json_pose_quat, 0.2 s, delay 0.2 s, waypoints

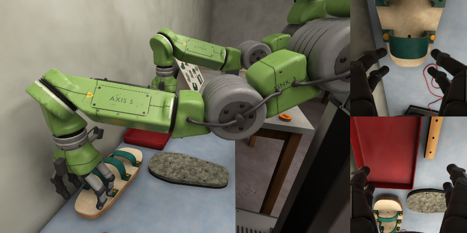R 494 -50 899, 0 0 -100, -100 -8 0, 126, tips 18 -74 146, 18 74 147, -18 74 147, -18 -75 146. L 566 323 847, 0 0 -100, -100 1 0, 75, tips 19 46 147, 18 -45 147, -18 -45 147, -18 45 147. Base. Camera 285 569 1224, 23 -85 -47, -96 -27 2
{"right": {"position": [0.494, -0.050, 0.899], "rotation": [0.001, 0.736, -0.677, 0.000], "gripper": 0.126, "thumb": [0.018, -0.074, 0.146], "index": [0.018, 0.074, 0.147], "middle": [-0.018, 0.074, 0.147], "ring": [-0.018, -0.075, 0.146]}, "left": {"position": [0.566, 0.323, 0.847], "rotation": [0.002, 0.705, -0.709, -0.001], "gripper": 0.075, "thumb": [0.019, 0.046, 0.147], "index": [0.018, -0.045, 0.147], "middle": [-0.018, -0.045, 0.147], "ring": [-0.018, 0.045, 0.147]}, "base": [0.000, 0.000, 0.000]}

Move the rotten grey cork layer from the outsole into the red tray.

{"right": {"position": [0.493, -0.049, 0.899], "middle": [-0.018, 0.074, 0.146], "ring": [-0.018, -0.074, 0.146]}, "left": {"position": [0.556, 0.316, 0.905], "rotation": [0.006, 0.708, -0.706, 0.001], "gripper": 0.109, "thumb": [0.019, 0.063, 0.147], "index": [0.018, -0.062, 0.147], "middle": [-0.018, -0.062, 0.147], "ring": [-0.018, 0.062, 0.147]}, "base": [0.000, 0.001, 0.000]}
